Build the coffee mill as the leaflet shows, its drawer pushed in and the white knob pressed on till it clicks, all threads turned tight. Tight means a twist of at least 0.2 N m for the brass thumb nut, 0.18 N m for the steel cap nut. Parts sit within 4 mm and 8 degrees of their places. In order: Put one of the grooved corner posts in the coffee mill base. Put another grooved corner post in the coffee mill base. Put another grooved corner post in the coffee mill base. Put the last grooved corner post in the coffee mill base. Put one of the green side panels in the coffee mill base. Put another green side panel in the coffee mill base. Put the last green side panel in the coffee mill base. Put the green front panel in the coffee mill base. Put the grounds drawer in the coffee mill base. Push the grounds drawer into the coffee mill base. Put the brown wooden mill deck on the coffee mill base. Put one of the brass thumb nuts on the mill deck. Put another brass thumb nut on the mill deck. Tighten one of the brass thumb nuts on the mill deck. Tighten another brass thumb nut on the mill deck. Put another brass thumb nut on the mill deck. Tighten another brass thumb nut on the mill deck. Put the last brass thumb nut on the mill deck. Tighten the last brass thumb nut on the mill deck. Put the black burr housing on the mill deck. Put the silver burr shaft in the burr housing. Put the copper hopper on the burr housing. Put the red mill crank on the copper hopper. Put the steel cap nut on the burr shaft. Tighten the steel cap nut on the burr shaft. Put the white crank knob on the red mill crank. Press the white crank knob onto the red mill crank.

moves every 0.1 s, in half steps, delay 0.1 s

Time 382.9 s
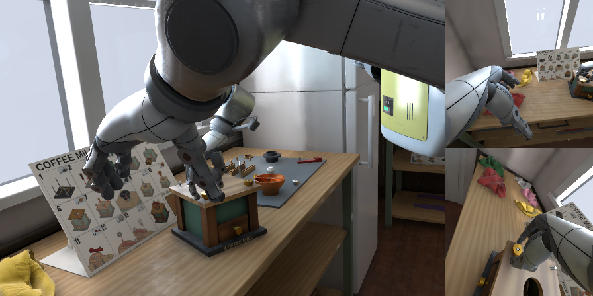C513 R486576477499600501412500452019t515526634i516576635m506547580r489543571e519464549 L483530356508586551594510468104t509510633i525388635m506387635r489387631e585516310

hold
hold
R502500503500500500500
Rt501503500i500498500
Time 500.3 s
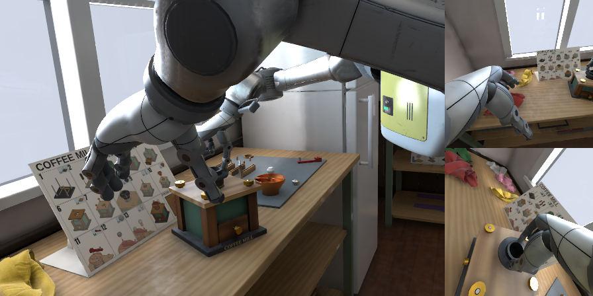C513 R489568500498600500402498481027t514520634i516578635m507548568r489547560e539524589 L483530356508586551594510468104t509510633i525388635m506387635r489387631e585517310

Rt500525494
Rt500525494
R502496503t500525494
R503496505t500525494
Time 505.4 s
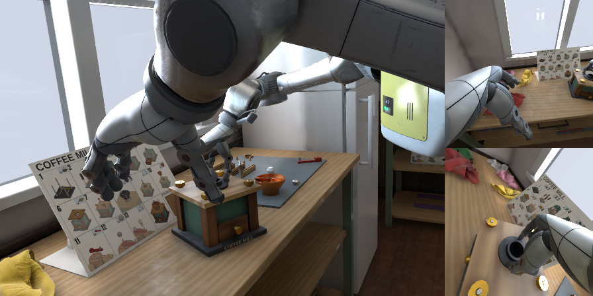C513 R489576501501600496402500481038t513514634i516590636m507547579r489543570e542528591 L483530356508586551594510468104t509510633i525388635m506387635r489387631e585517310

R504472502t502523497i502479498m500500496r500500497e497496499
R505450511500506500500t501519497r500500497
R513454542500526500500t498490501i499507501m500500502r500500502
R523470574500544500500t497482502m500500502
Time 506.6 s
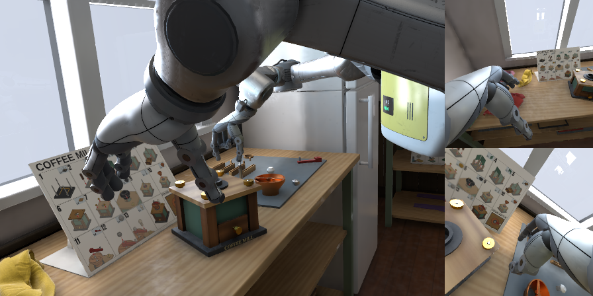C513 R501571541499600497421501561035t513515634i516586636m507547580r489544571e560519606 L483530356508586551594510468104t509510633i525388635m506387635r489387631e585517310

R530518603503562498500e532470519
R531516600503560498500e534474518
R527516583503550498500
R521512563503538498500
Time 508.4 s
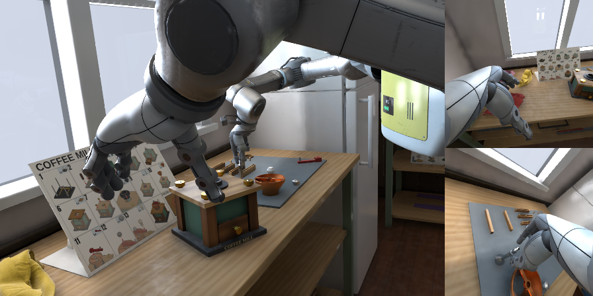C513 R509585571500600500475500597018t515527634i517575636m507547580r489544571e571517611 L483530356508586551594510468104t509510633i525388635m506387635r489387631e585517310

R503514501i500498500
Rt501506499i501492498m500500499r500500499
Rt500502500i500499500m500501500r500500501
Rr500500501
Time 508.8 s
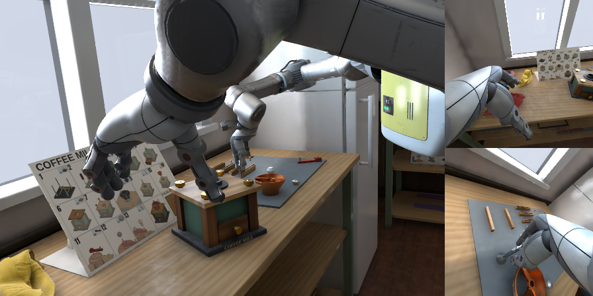C513 R509588571500600500475500597011t515531634i517569635m507547580r489544571e570519610 L483530356508586551594510468104t509510633i525388635m506387635r489387631e585517310

Ri499501501
Rt500503500i500496500
Rt501505500i501493500
Ri501493500
Rt501504500i501494500
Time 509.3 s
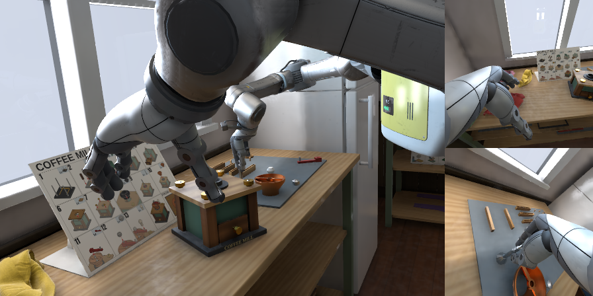C513 R509588571500600500475500597007t516534634i517566636m507547580r489544572e570519610 L483530356508586551594510468104t509510633i525388635m506387635r489387631e585517310

Rt500504500i500494499
Ri500494499
Rt501504500i500499500
Rt500501500i500499500r500500499
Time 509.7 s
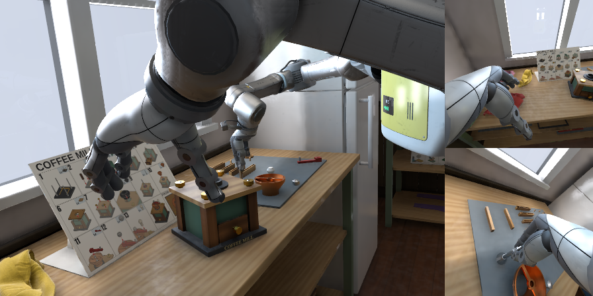C513 R509588571500600500475500597000t516537634i517560636m507547580r489544572e570519610 L483530356508586551594510468104t509510633i525388635m506387635r489387631e585517310

Rt500506498i501493498m500500499r500500498
Rt501510496i502487495m500500496r500500497
Rt501513495i503485494r500500497
R502494499t501512496m500500497r500500497
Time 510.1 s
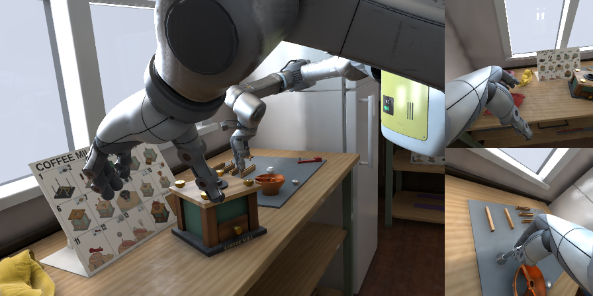C513 R509588571500600500475500597000t517539634i518559635m507548578r489544569e570519610 L483530356508586551594510468104t509510633i525388635m506387635r489387631e585517310

R501474497500502500500t501514496m500500497r500500497e487476499
R499448491500508500500t501514496m500500497r500500497e479466497
R493428468500524500500t501513496m500500497r500500497e446466481
R487422444500540500500t501513495m500500497r500501497e413458464
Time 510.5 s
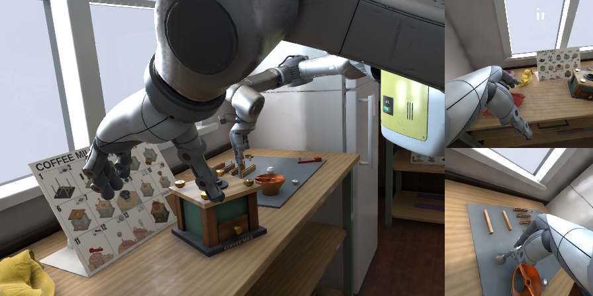C513 R509581569500600500480500598000t517539634i519558635m507548574r489544565e568515610 L483530356508586550594510468104t509510633i525388635m506387635r489387631e585517310

R481428436500548500500t501513495m500500497r500501497e394430446
R480438434499548498500t501513495m500500497r500501497e397414439
R482440433501550497500t501513496m500500497r500501498e407416432 Le496500501
R481434428502556499500e412422426
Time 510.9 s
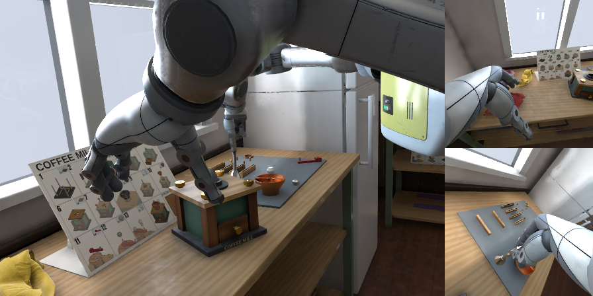C513 R505567555500600500514500599000t517539634i519558635m507548570r489545562e549502601 L483530356508586551594509468104t509510633i525388635m506387635r489387631e585517310

R479430422500560500500t501513496m500501498r500502499e422432422
R479430418500562500500e433432422
R479436418499560498500e444440424
R477438419499560498500e453444426
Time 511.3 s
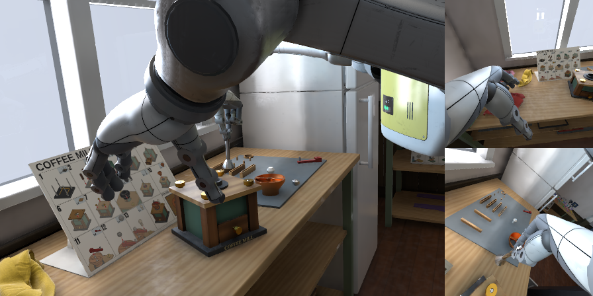C513 R500553538500600501555500584000t517539634i519558635m507549568r489547560e533486585 L483530356508586550594510468104t509510633i525388635m506387635r489387631e586516310

R478454421498560501500e460446426
R478476421498562501500e464452425
R478488421498562501500e467460426
R478494421498560501500e471476435
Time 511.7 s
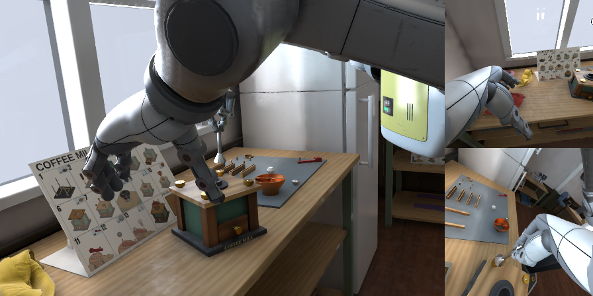C513 R495545521500600501586499551000t517539634i519558635m507549568r489547560e525474570 L483530356508586551594510468104t509510633i525388635m506387635r489387631e586516310

R478496421498560501500e473500448
R478498421498560501500e474516457
R482508437498550501500
R491524461498532501500
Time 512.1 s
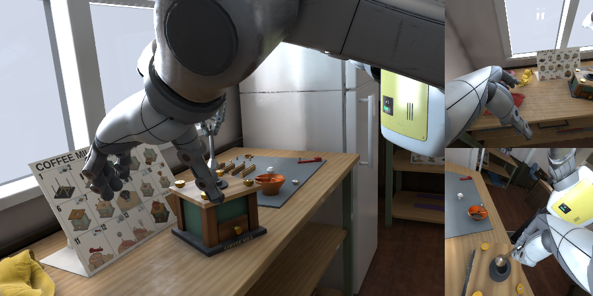C513 R490544504500600501599500511000t517539634i519558635m507549568r489547560e519472558 L483530356508586551594510468104t509510633i525388635m506387635r489387631e586516310

R498528482497516502500
hold
hold
hold
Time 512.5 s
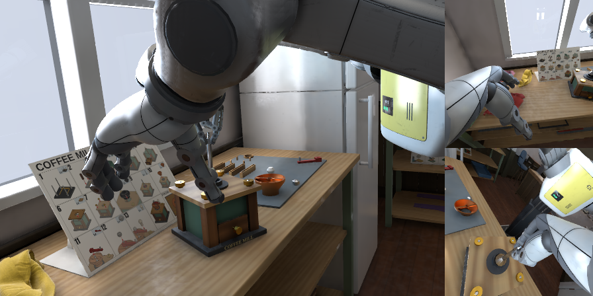C513 R489549500500600500600500500000t517539634i519558635m507549568r489547560e517476556 L483530356508586551594510468104t509510633i525388635m506387635r489387631e586516310

hold
R503500501499500498500
R503504498
R504508499501500497500
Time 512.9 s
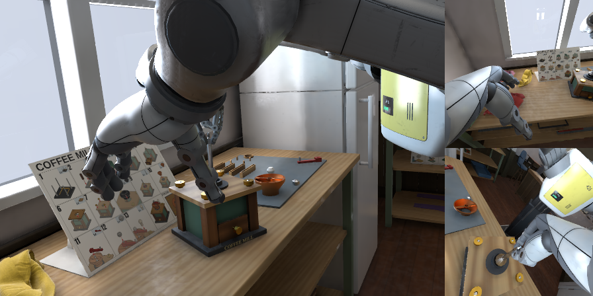C513 R489549500500600500600500500000t517539634i519558635m507549568r489547560e517476557 L483530356508586551594510468104t509510633i525388635m506387635r489387631e586516310

R504510502
hold
hold
hold
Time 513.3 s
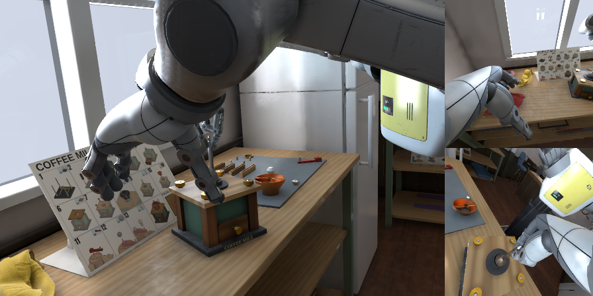C513 R490551500502600500600498500000t517539634i519558635m507549568r489547560e517478556 L483530356508586551594510468104t509510633i525388635m506387635r489387631e586516310

hold
Rt503514495i501488495
R502498503
hold
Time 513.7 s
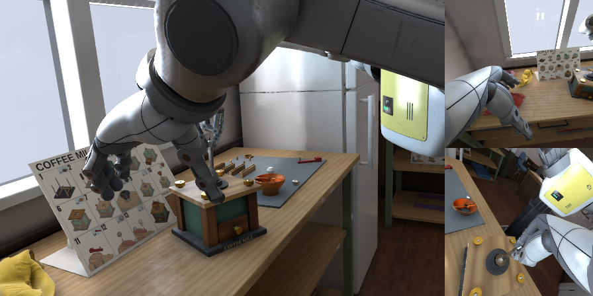C513 R490551500501600500600499500000t517539634i518558635m507549568r489547560e517477556 L483530356508586551594510468104t509510633i525388635m506387635r489387631e586516310

hold
R502494503
R502492506
R502496506497500499500
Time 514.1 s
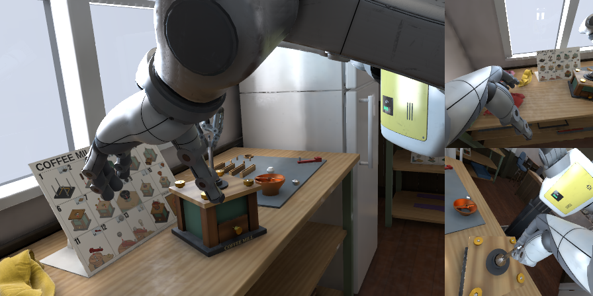C513 R489550500501600500600499500000t517540634i518559635m507549568r489547560e517477556 L483530356508586551594510468104t509510633i525388635m506387635r489387631e586516310

R502502503
R502502503500500500500
hold
hold
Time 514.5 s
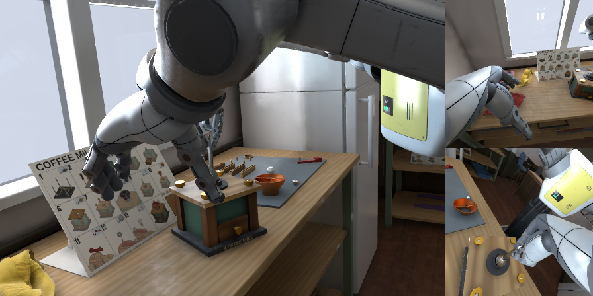C513 R489551500502600499600498500000t517540634i518559635m507549568r489547560e517478557 L483530356508586551594510468104t509510633i525388635m506387635r489387631e586516310

hold
hold
R503500501499500498500
R503502501
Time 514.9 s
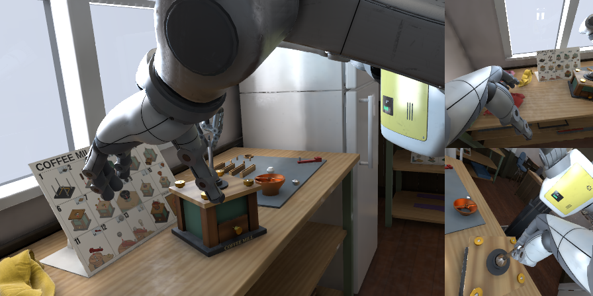C513 R489551500502600499600498500000t517540634i518559635m507549568r489547560e517478557 L483530356508586551594510468104t509510633i525388635m506387635r489387631e586516310

R501506502
R502508503
R502508503
R504508502
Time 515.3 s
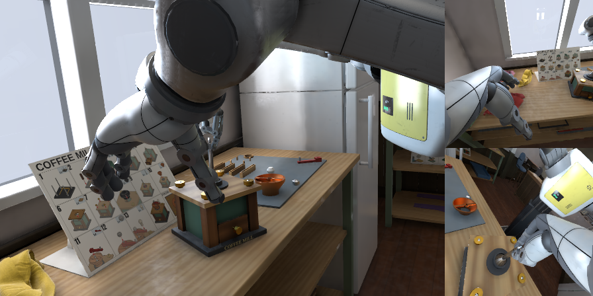C513 R489553500503600499600497500000t517540634i518559635m507549568r489547560e516479556 L483530356508586551594510468104t509510633i525388635m506387635r489387631e586516310

R504508502
R504508502
R501508502
R501508502
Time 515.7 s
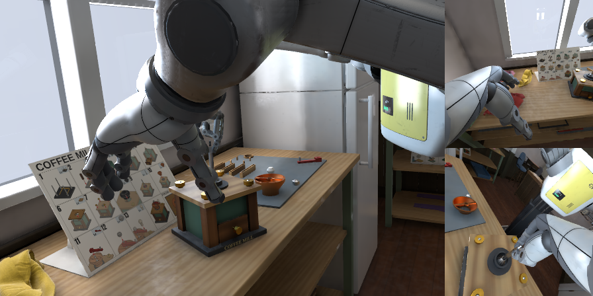C513 R490555500503600499600497500000t517540634i518559635m507549568r489547560e516480556 L483530356508586551594510468104t509510633i525388635m506387635r489387631e586516310

R501508502
R504508502
R504508502
R504508502
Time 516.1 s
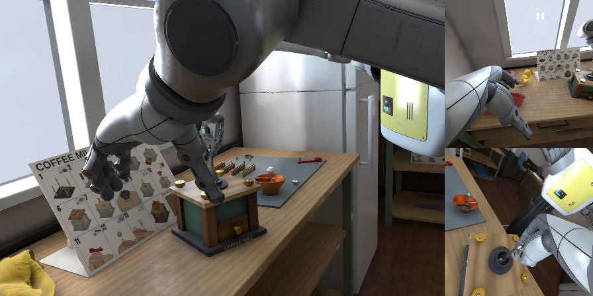C513 R489557500503600499600497500000t517540634i518559635m507549568r489547560e516481556 L483530356508586551594510468104t509510633i525388635m506387635r489387631e586516310

R501508502
R501508502
R502508503
R504508502t503513496
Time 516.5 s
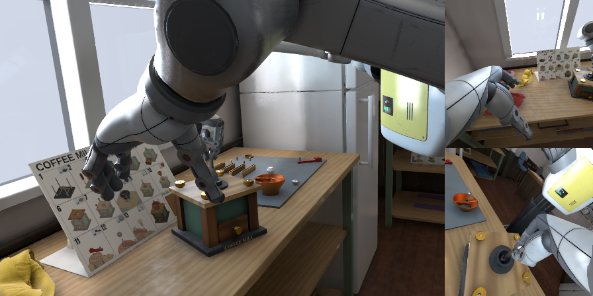C513 R489559500503600499600497500000t517540634i518559635m507549568r489547560e515483556 L483530356508586551594510468104t509510633i525388635m506387635r489387631e586516310

R504506502
R502504503
R502504503
R502498503
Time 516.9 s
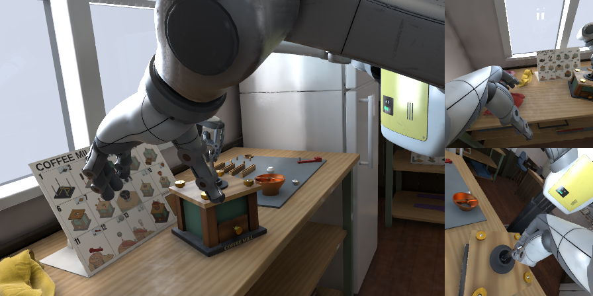C513 R489561500503600499600497500000t517540634i518559635m507549568r489547560e515484556 L483530356508586551594510468104t509510633i525388635m506387635r489387631e586516310

hold
hold
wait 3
Rt503512496i502490497
Rt501504499i501500500m500499503
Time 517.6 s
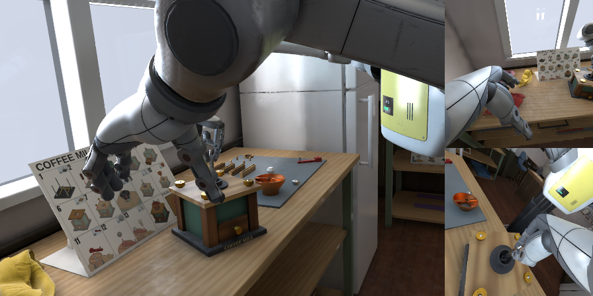C513 R489560500503600499600497500000t517540634i518559635m507549568r489547560e515484556 L483530356508586551594510468104t509510633i525388635m506387635r489387631e586516310

Rt498486503i501520504m499498528r500499502
Rt495468503i503540502m498525558r500497506
Rt492453499i506544499m499561559r500497508
Ri506527498m501557535r500499506
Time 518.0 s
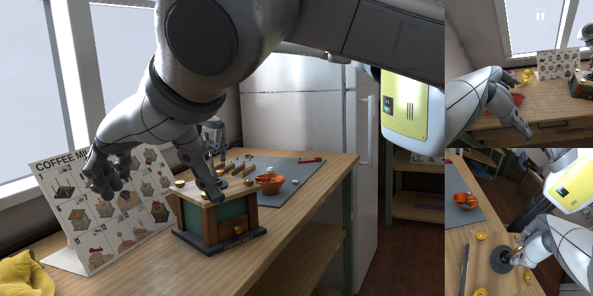C513 R489560500503600499600497500039t513518637i520589639m505557616r489545564e515484556 L483530356508586551594510468104t509510633i525388635m506387635r489387631e586516310

Rt497480496i505516497r500499505
Rm501516500
hold
R507498507500496500500t500503500i500498500m500496499r500500501
